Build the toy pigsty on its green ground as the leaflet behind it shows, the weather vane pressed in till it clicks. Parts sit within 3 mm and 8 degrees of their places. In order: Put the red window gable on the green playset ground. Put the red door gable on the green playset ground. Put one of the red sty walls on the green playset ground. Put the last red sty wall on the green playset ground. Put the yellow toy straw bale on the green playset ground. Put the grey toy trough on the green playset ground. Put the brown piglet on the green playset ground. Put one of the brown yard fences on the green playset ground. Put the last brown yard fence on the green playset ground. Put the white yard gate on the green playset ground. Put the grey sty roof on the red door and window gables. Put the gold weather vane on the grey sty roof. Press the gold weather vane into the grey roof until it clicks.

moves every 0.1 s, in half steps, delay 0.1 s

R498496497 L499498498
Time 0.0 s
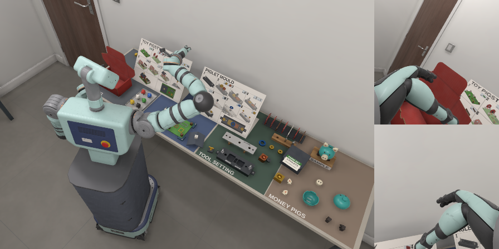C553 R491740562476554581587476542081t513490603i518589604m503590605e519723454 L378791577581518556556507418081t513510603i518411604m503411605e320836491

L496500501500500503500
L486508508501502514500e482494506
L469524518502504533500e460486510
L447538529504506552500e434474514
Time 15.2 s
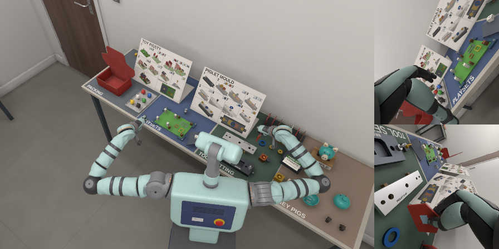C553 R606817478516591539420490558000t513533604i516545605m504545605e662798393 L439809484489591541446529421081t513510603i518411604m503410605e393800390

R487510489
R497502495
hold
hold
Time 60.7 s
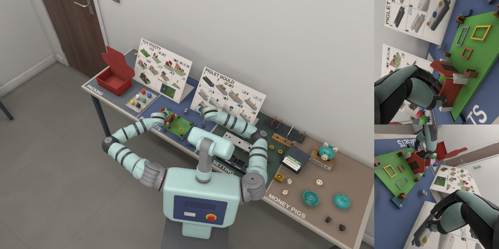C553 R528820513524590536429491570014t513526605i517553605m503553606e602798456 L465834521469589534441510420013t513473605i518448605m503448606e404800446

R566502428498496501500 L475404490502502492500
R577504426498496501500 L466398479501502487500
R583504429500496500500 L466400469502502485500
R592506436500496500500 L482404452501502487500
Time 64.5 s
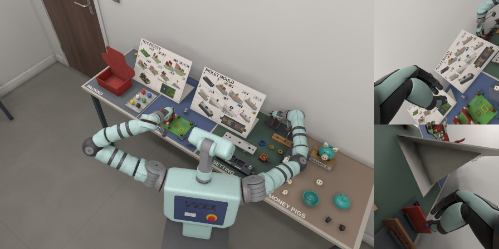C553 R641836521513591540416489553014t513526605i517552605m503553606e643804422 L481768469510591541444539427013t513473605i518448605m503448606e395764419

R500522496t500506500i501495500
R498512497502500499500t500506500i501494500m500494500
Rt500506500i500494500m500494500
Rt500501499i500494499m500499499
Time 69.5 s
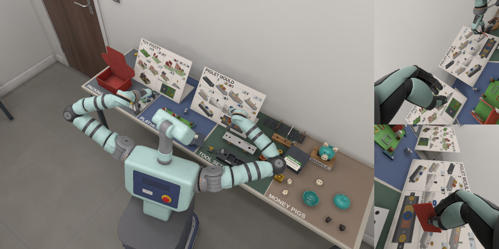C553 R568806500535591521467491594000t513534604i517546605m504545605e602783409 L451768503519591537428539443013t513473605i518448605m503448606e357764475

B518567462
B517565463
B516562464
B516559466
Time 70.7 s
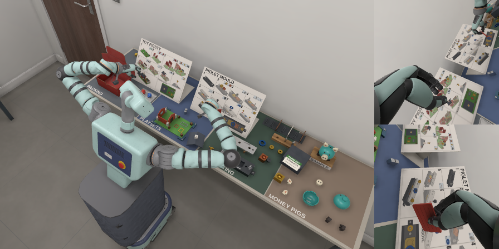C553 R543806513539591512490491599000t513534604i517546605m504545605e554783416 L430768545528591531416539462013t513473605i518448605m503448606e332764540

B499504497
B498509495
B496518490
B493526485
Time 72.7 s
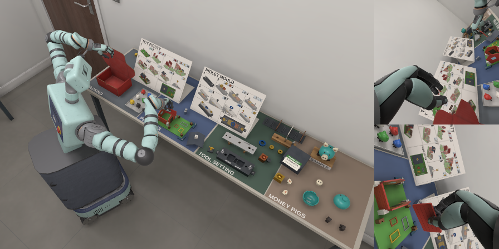C553 R475806512540591496531491595000t513534604i517546605m504545605e446783420 L384768586538591518408539498013t513473605i518448605m503448606e292764622

B491539478
B493532482
B494525486
B496517490
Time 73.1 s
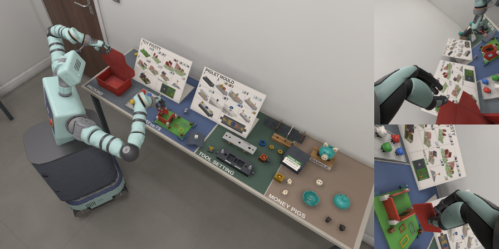C553 R465806515540591493536491593000t513534604i517546605m504545605e431783424 L379768594539591515408539503013t513473605i518448605m503448606e289764634

B498508495
hold
hold
hold
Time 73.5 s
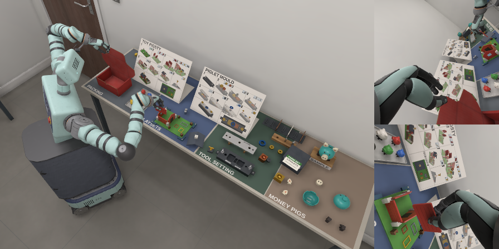C553 R464806514540591493537491592000t513534604i517546605m504545605e429783424 L379768594539591515408539504013t513473605i518448605m503448606e289764636

hold
hold
hold
hold
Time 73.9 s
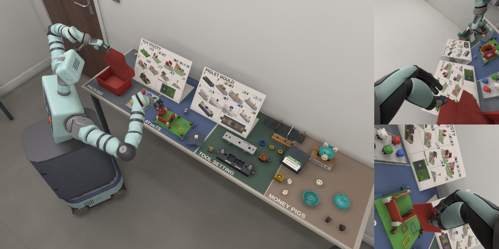C553 R464806515540591493537491593000t513534604i517546605m504545605e429783424 L378768594539591515408539504013t513473605i518448605m503448606e289764636

hold
R505506512500502500500
R513516529500506500500
R522526547500510500500
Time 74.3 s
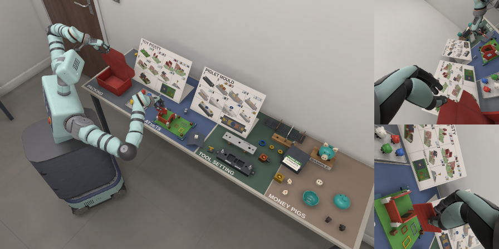C553 R466808517540592492539491592000t513534604i517546605m504545605e432785428 L379768594539591515408539504013t513473605i518448605m503448606e289764636

R531534560500512498500
R535540566500514498500
R534542568500516498500
R531548564500516498500
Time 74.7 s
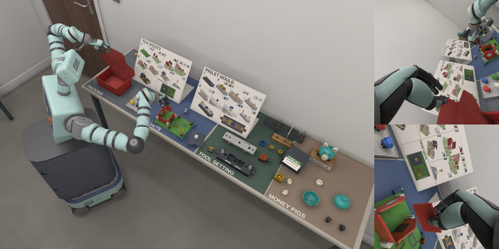C553 R473817531538591487548492587000t513534604i517546605m504545605e439792444 L379768594539591515408539504013t513473605i518448605m503448606e289764636

R527550554500512496500
R516546531500508496500
R503542510
R498526500
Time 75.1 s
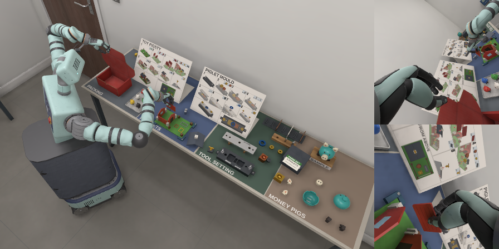C553 R477828539539591484554491584000t513534604i517546605m504545605e440799453 L379768594539591515408539504013t513473605i518448605m503448606e289764636

R498512498
R498504498
hold
hold
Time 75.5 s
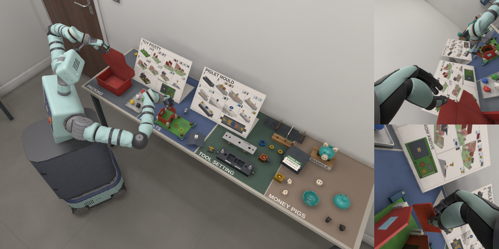C553 R477830539539591485554491584000t513534604i517546605m504545605e440801453 L379768594539591515408539504013t513473605i518448605m503448606e289764636

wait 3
Rt500517493i500490496m500493496
R498494498
hold
hold
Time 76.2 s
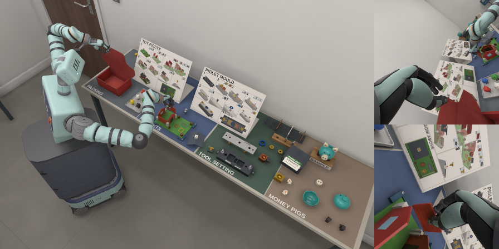C553 R477830539539591485554491584000t512534604i518546605m503545605e440800453 L379768594539591515408539504013t513473605i518448605m503448606e289764636

hold
R496500496498498500500
R494502494498496500500
R492502492498496500500
R492502494498496502500
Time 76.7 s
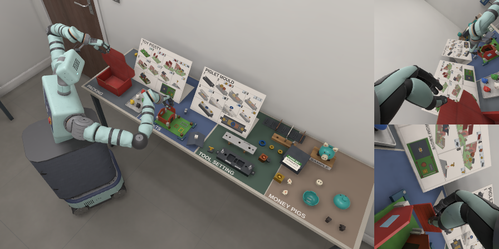C553 R476830538540591484552492585000t512534604i518546605m503545605e440801452 L379768594539591515408539504013t513473605i518448605m503448606e289764636

R496502496
R498502496
R498502498
hold
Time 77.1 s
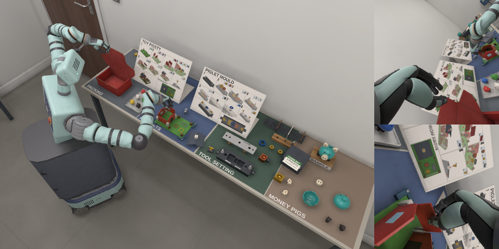C553 R476832538539591484551493586000t512534604i518546605m503545605e439801451 L379768594539591515408539504013t513473605i518448605m503448606e289764636

R498500498
R498502498
R500502498
R500502498
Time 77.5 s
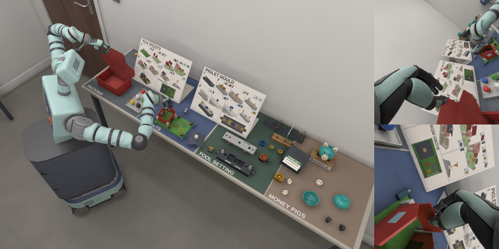C553 R476833538539591484551493586000t512534604i518546605m503545605e439801451 L379768594539591515408539504013t513473605i518448605m503448606e289764636

hold
hold
hold
R498508500
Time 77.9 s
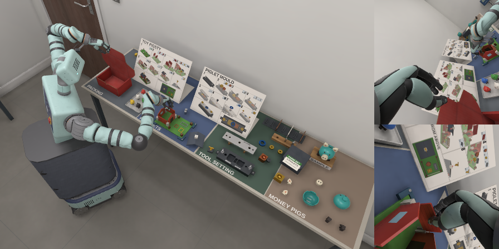C553 R476833538539591484551493586000t512534604i518546605m503545605e439802451 L379768594539591515408539504013t513473605i518448605m503448606e289764636

R498522500
R498526498
R498522498t501513495i499493497m501495498
R498512498t500504498i500498499m500498499
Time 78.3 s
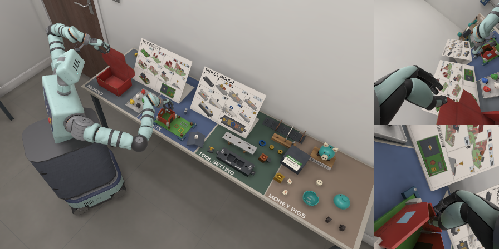C553 R476839538539591484551493586000t513534604i518546605m503545605e439805451 L379768594539591515408539504013t513473605i518448605m503448606e289764636

Rt500499500i500501500m500501500
Rt500499500i500501500
Rt500499500i500502500m500502500
Rt500498500i500502500m500503500
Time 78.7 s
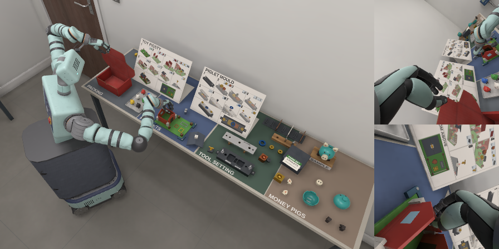C553 R476839538539591484551493586003t513532605i518548605m503547605e439805451 L379768594539591515408539504013t513473605i518448605m503448606e289764636

Rt500494500i500505500m500506500
hold
Rt500496500i500503500m500503500
hold
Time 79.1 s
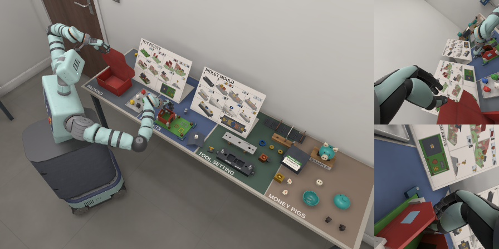C553 R476839538539591484551493586013t512527605i518552605m503552605e439805451 L379768594539591515408539504013t513473605i518448605m503448606e289764636

hold
hold
hold
hold
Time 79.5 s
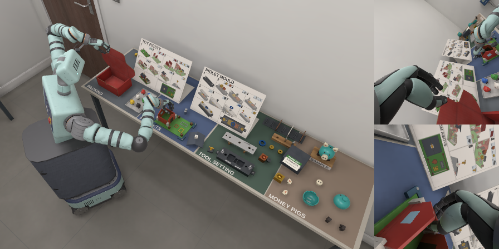C553 R476839538539591484551493586013t512526605i518552605m503553605e439805451 L379768594539591515408539504013t513473605i518448605m503448606e289764636

R498474498 L505490516502502500500t500506500i500495500m500495500
R492450496502498498500 L514486537504502502500t500508500i500492500m500492500
R473430483506498500500 L525500559504504504500
R456418470512498501500 L536514580506506504500
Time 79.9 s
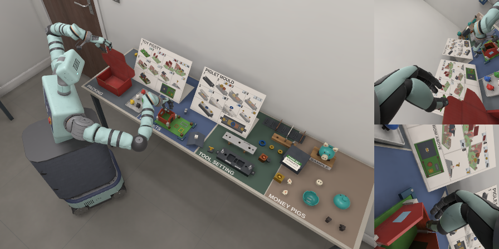C553 R474830536539591487550491586013t512526605i518552605m503553605e439801448 L382768602537591516407537507026t512480605i518441605m503441606e285762634

R442414459514498501500 L537520592508506504500
R436416457514498503500 L537526596508506504500
R434418456514498503500 L537532598508506504500
R434416456514498503500 L535534598510506505500
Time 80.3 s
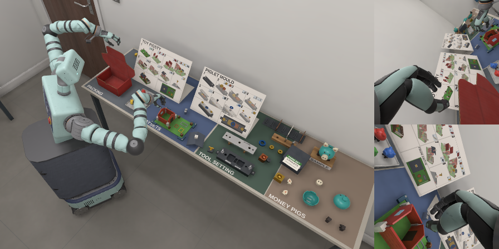C553 R460812528539592497549482585013t512526605i518552605m503553605e436790436 L391773623535592518406532514029t512481605i518440605m503440606e285763634

R434416456514498503500 L531534596510506505500
R432416456514496503500 L529536596508506506500e539540526
R432416454514496503500 L527538596508506506500
R434416454514498503500 L527540594510506507500
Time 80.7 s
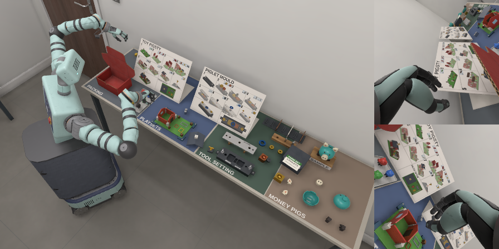C553 R446795519538592508547473584013t512526605i518552605m503553605e428778423 L397782645531593521406527520029t512481605i518440605m503440606e293770639

R434416454514498503500 L527540594510506507500
R434418456514498503500 L527540596508506504500
R436418457512496503500 L527540596508506504500
R440424459512496503500 L525542593510506507500
